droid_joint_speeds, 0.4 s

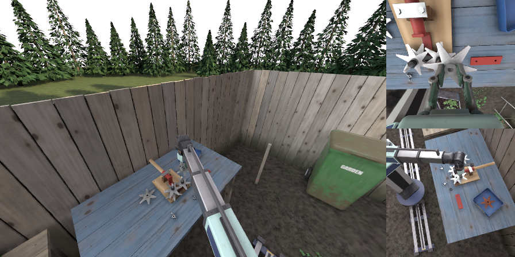R joints -34 96 145 145 0 -96 -27, 671 414 161, 0 0 -100, 87 -49 0, 27. Torso joints 663. Base. Camera 43 192 840, 85 21 -48, 24 -97 0

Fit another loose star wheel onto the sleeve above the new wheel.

[-0.05, 0.00, -0.020, -0.021, 0.00, 0.00, 0.05, 1.00, 0.000, 0.000, 0.000, 0.000]
